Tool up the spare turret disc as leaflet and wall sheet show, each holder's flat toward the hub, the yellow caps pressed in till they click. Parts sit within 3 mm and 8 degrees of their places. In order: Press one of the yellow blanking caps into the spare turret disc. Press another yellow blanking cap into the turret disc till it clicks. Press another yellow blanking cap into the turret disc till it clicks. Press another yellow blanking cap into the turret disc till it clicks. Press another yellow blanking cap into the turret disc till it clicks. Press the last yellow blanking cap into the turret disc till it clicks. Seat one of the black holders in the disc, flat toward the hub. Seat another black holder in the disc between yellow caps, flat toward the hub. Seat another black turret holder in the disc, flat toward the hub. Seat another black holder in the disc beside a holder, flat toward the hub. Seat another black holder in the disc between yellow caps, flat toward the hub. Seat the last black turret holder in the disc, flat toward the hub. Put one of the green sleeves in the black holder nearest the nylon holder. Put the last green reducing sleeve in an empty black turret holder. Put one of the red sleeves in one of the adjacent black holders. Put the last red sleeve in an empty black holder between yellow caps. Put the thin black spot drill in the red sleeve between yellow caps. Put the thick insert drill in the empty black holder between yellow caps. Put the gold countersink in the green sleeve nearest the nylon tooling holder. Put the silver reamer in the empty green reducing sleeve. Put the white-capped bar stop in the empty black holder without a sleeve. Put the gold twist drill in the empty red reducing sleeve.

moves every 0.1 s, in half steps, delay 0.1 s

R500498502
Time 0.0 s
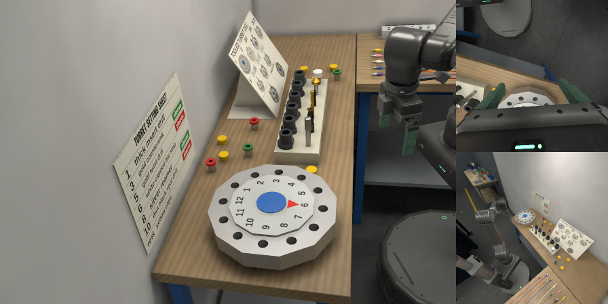C537 R578663459500600500515500401110e647577513

B504503500
B513511500
B524522500
B533530500
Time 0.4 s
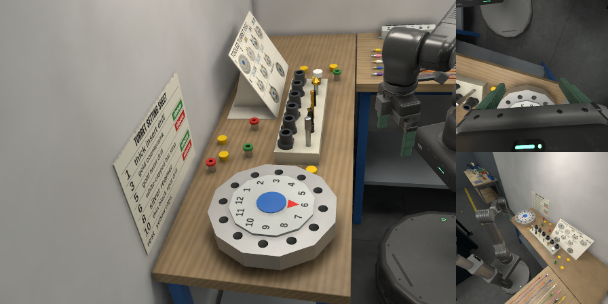C537 R574663454500600500515500401110e642577508

R497504495 B538534500
B539534500
B534530500
B525523500
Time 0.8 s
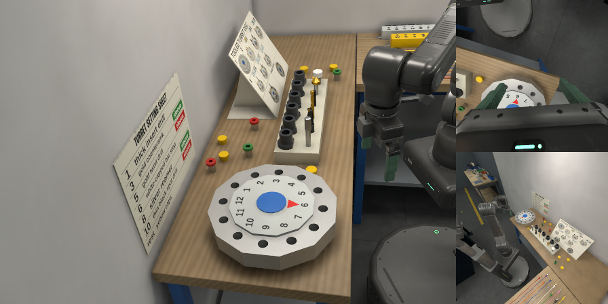C537 R559664436500600500516500401110e628577491

B514513500
hold
hold
hold
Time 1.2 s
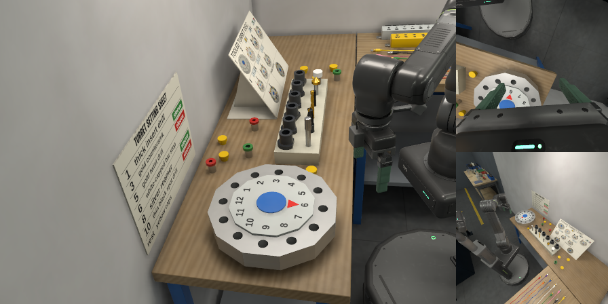C537 R556663433500600500516500401110e626577488

hold
hold
hold
hold
R504504526500500500460
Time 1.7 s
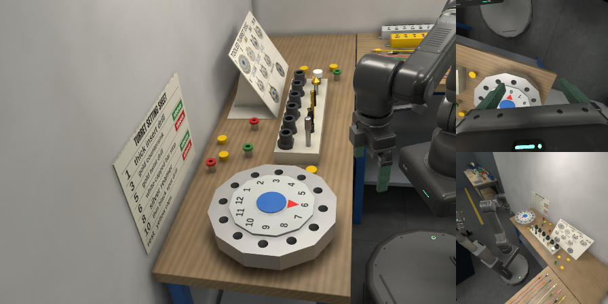C537 R556663433500600500516500401110e625577487

R506508552500502500460
R509512576500504500460
R511514592500504500500
R513516602500504500463
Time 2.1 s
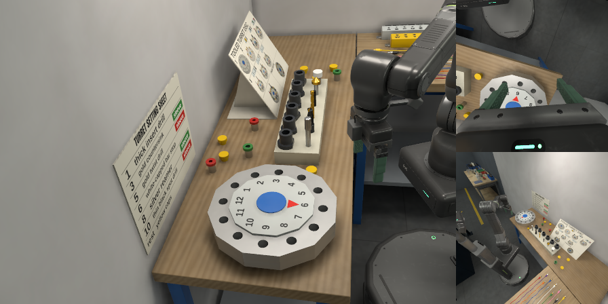C537 R557666445500600500514500401078e630575495

R514518606500506500500
R512518606
R512516606502504500500
R512518606502506502500
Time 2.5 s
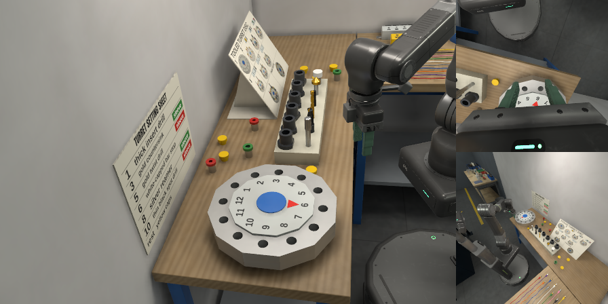C537 R560670468500600499510499401052e638574503

R512518606502506502500
R512518606502506500500
R512518606
R512518606502504500500
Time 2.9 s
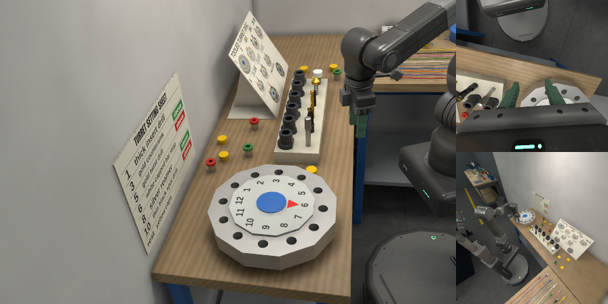C537 R563674491500600499506499400052e645574507

R510518606502506502500
R510518606502506500500
R512518606502506500500
R510518606
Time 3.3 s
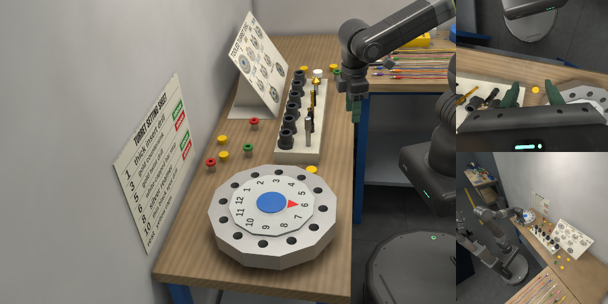C537 R566678515500600499502499400052e645574506

R510518606502504500500
R510518604502506500500
R510518606502506500500
R510518606502504500500
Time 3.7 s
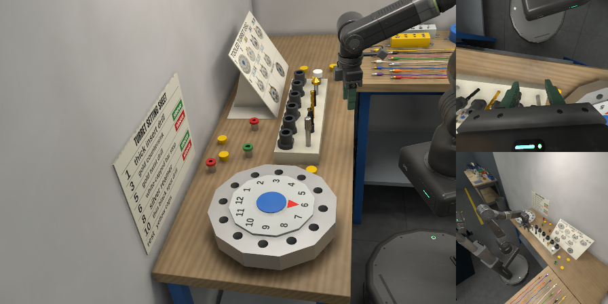C537 R568682538500600499498499400052e638574506

R510520606502504500500
R510518606504506499500
R510518606504506499500
R512518606502504500500
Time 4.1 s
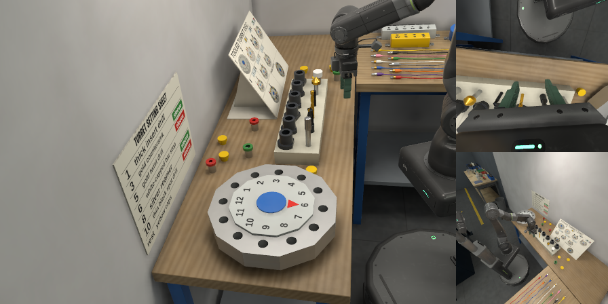C537 R571686561500600499494499400052e627575514

R512518606502504500500
R510518606502506500500
R510520606502506500500
R510520606502504500500
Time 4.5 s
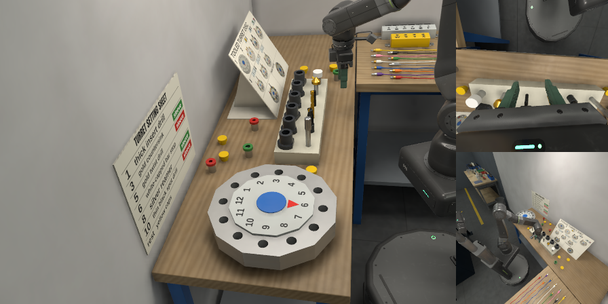C537 R573691584500600499490499400052e618579527

R512518606502504500500
R512518606502506500500
R512518604502506500500
R510518604502506502500
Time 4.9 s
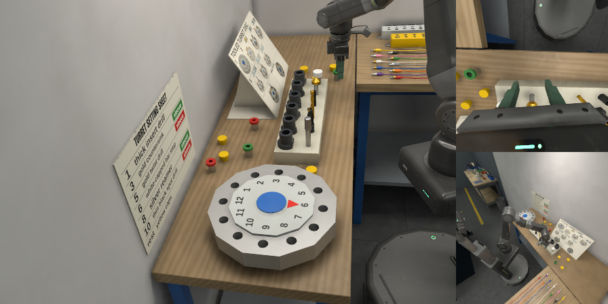C537 R576695611500600499486499401052e611585543

R510518604
R512518604502504500500
R512518604502506500500
R514518604500506500500
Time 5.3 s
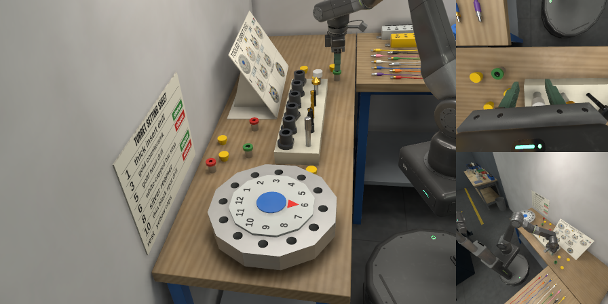C537 R578699631500600500483500401052e607595559

R514518604500506500500
R511520602502504500500
R511522600502504500500
R511526594502504500500
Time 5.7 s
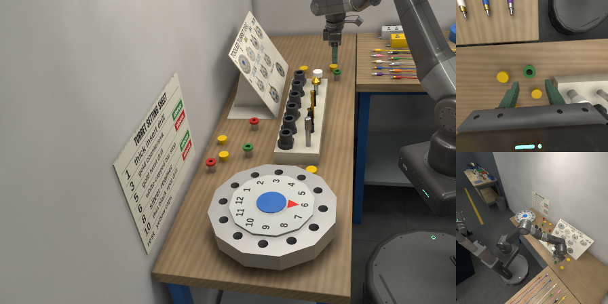C537 R581704657500600499479499402052e605609576

R511532582502504502500
R507534556
R505532532502502500500
R501518512
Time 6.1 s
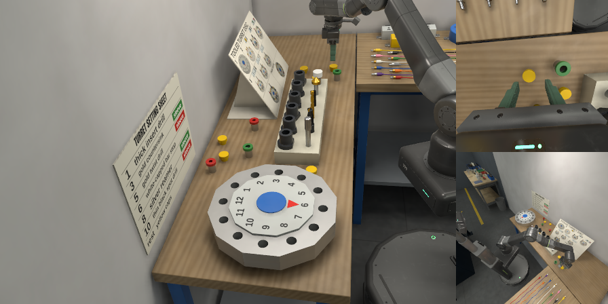C537 R583711670500600499477499403052e604621586

R500506502
hold
hold
hold
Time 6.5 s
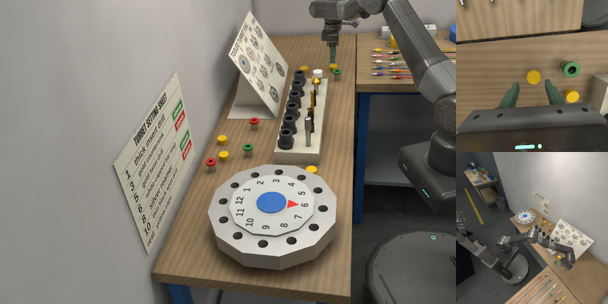C537 R583713672500600500476500403052e604622587

hold
R499496496
hold
hold
R502498498
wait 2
R503518493
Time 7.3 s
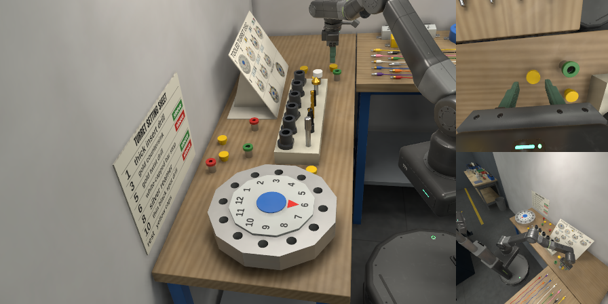C537 R583712671500600500476500403052e604621587

R504538491
R503542493
R502532498500500502466
R502518498
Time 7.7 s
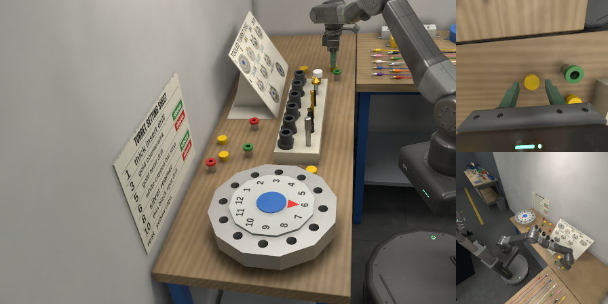C537 R583720670500600500476500403052e603623588

R502508498
hold
hold
hold
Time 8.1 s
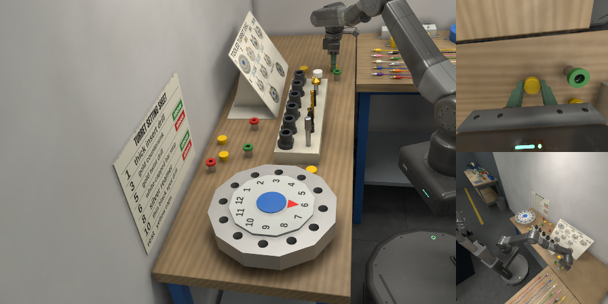C537 R584722670499600500476500403032e604624588

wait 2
R502492498
R502480498
R499456494500502500500
R495432487500506500500
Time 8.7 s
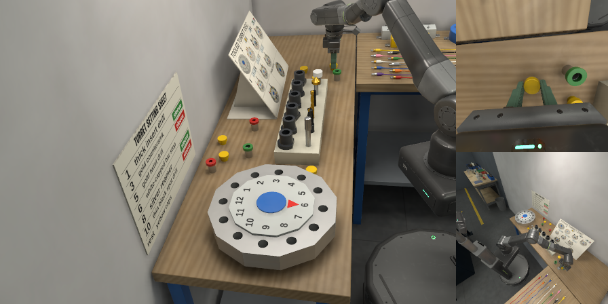C537 R583715670499600500475500403032e604621587

R487416472500508500500
R480414459500510500500
R472420443500512500500
R465432430498512498500
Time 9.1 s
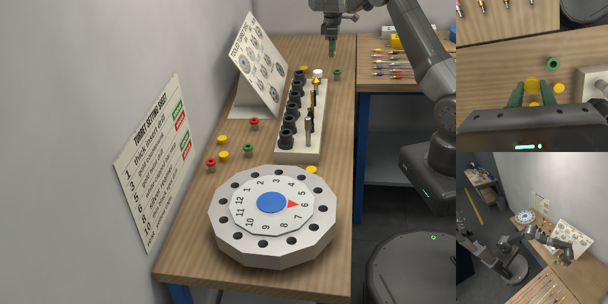C537 R579699662499600501468500405032e605610577

R459444421498512498500
R458456415498512500500
R457466409500512500500
R454472408500512500500
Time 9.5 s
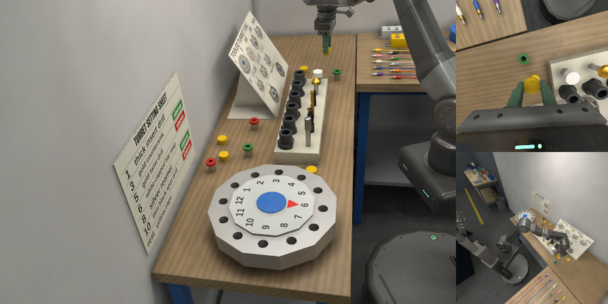C537 R570689643500600500460500408032e604598563

R452478408500512500500
R454484408498512500500
R454490406498512500500
R454492406500512500500
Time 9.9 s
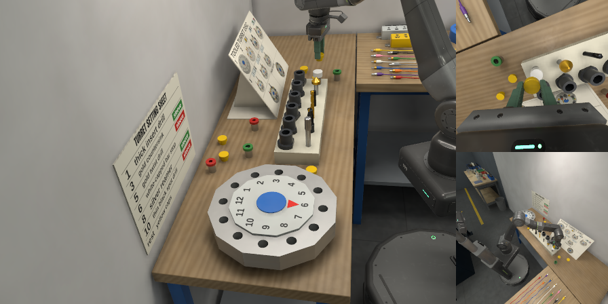C537 R559686623500600500451500413032e603591549

R454494406500512500500
R454498406498512502500
R454500406498512502500
R454502406500512500500
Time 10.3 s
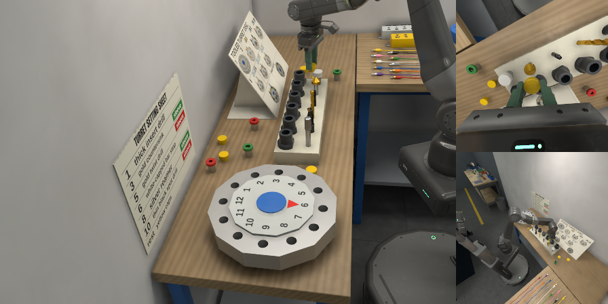C537 R549685602499600500443500418032e602587538

R454504406500510500500
R454504406498510500500
R454506406498512500500
R454506406500512500500
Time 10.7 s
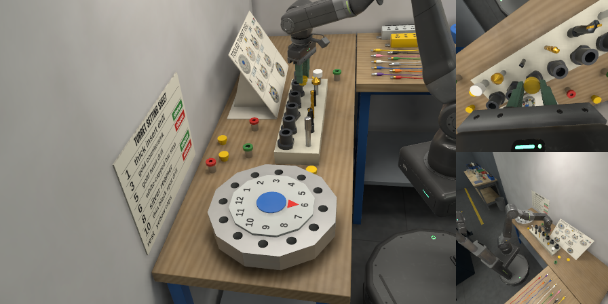C537 R538687582500600500436500423032e600585528

R456506406500512500500
R454504406498512502500
R454506406498512502500
R456506406500512500500
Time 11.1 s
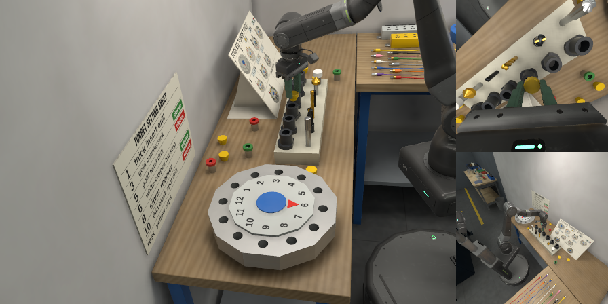C537 R527688561500600500429500429032e597584520

R456506406500512500500
R454506406498512502500
R454506406498512502500
R454506406500512500500
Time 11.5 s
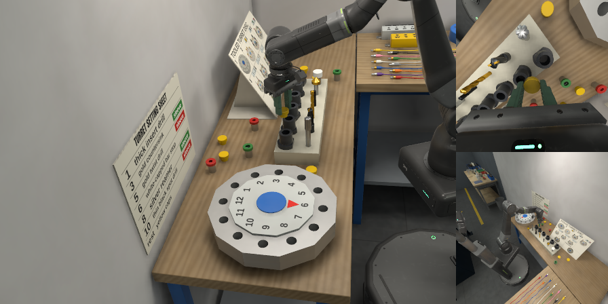C537 R517690540499600500423500436032e593586513

R454506408500510500500
R454506408498510500500
R456506407498512500500
R456506407498512502500
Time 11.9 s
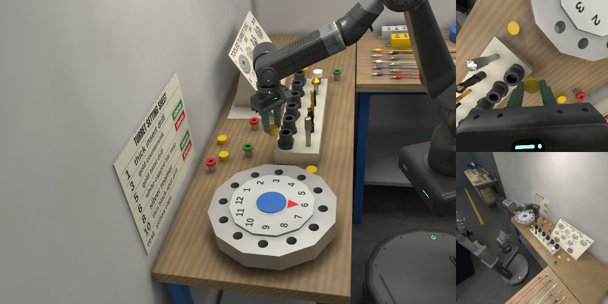C537 R505692517500600500417500445032e586589505

R454508408498512502500
R454510408500512500500
R458516415500510500500
R465522426498508500500
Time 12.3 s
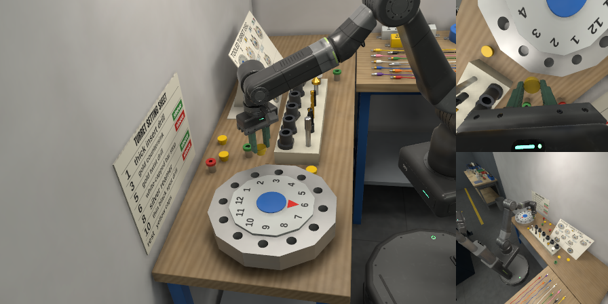C537 R496695500500600501413500451032e579595496

R476528448
R487528470500502502500
R495516487
R502504498
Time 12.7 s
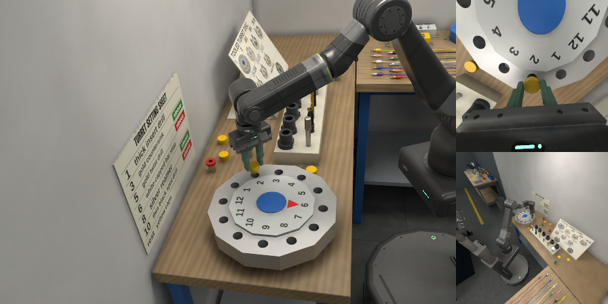C537 R492700492499600501412500453032e574598492

hold
hold
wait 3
R503498503
hold
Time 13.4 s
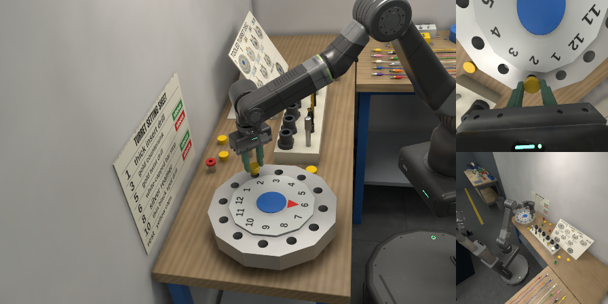C537 R492700492499600501412500453032e574598492

hold
hold
R502508500
R502518500
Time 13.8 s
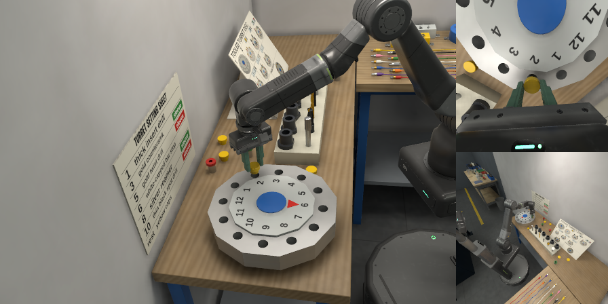C537 R492701492499600501412500453032e574599492

R502520500500502500500
R502516500
R502516500
R502522502
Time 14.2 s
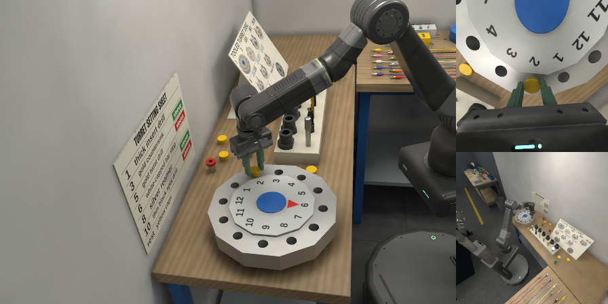C537 R492705492500600501411500454032e572600491

R502520502
R502522502
hold
R502524502
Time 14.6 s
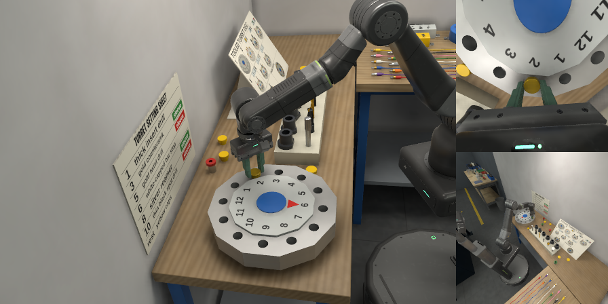C537 R492706492499600501411499454032e572600491

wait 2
R502510502
R502500502
R502496502
hold
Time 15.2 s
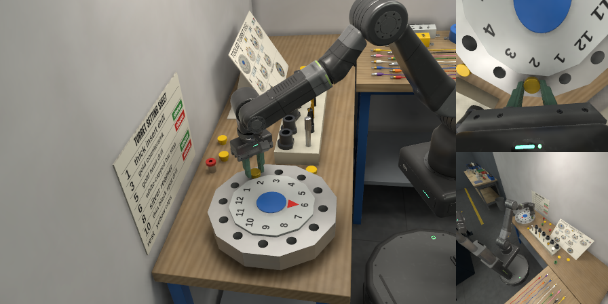C537 R492706492499600500411499454032e572600491

hold
R502498502500500498513
hold
hold
hold
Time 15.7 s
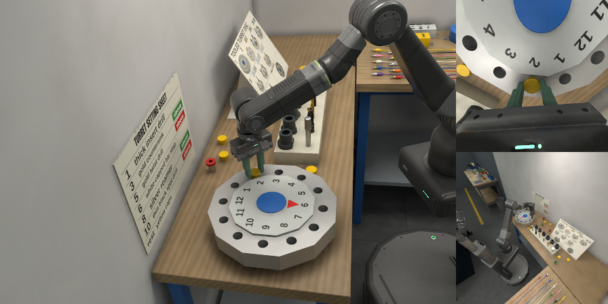C537 R492706492500600500411500454033e572600491

hold
hold
R502498500
R502496500
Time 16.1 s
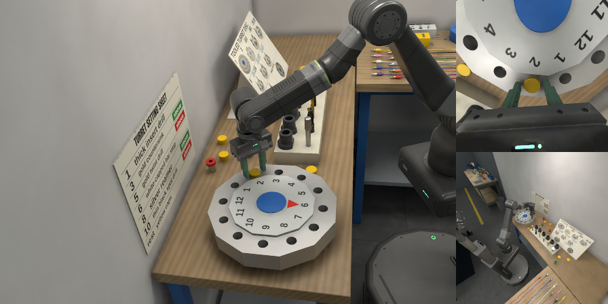C537 R492706492500600500411500454045e572600492

R502488500
R503478505
R510468526500496500500
R518462551500492500507
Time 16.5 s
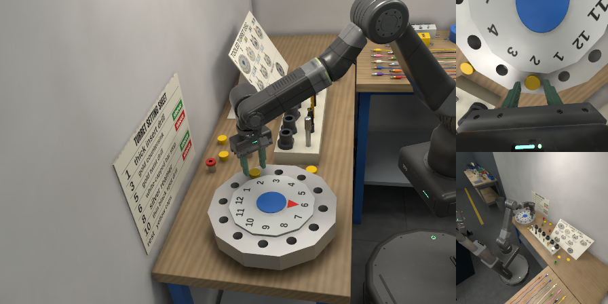C537 R493702495500600500412500453045e574598493

R528470578500490500500
R532482595500488500500
R535492601500488500500
R535496601500488500500
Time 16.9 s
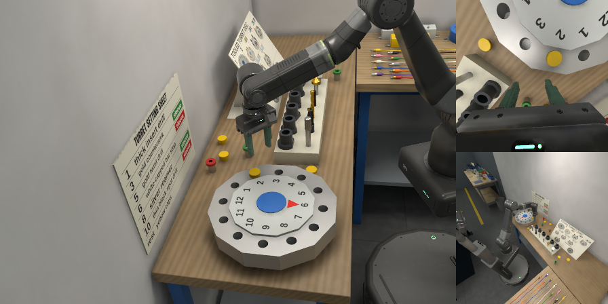C537 R499697514500600500416500445052e579594502

R535498601500486500500
R535498601502486500500
R535498601502486500500
R535498601500486500500
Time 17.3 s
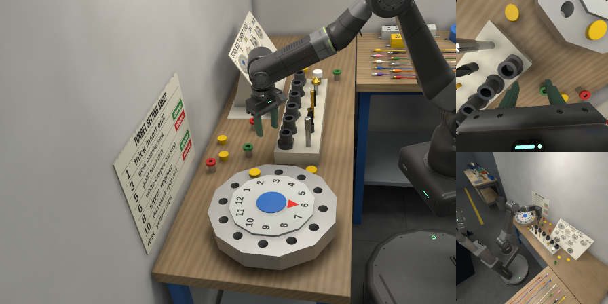C537 R508697539500600500424500435052e583592512

R535496601500488500500
R535496599502488500500
R535496599502486500500
R535496599500486500500
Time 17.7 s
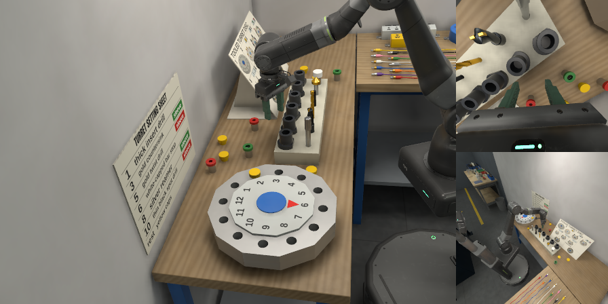C537 R514697559500600500430500429052e585591522

R535498601500488500500
R535498601502488500500
R535498599502486500500
R535496599502486500500
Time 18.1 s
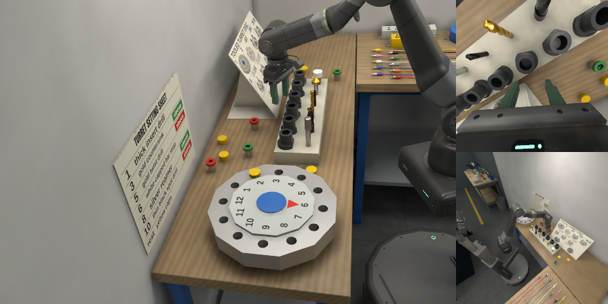C537 R521697581500600500437500422052e586593532

R535496599502488500500
R537496598500488502500
R537498598500486502500
R535496601502486500500
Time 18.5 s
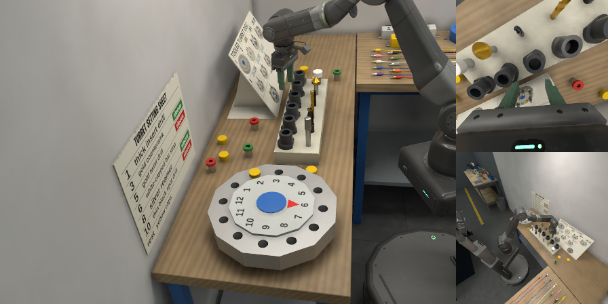C537 R530696607499600500447499415052e587597544

R535496599502488500500
R535496599500488500500
R535498599500486500500
R535500599502486500500
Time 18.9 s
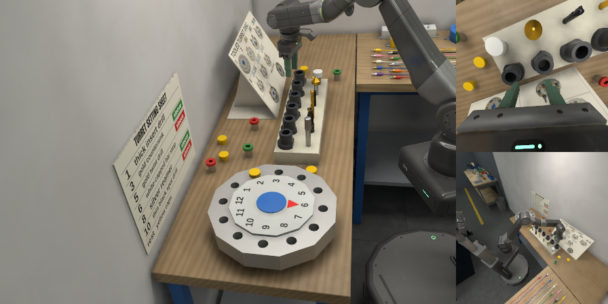C537 R537696629500600499456499410052e587604557

R535498599502488500500
R535500599502488500500
R535506601500486500500
R535512599500486500500
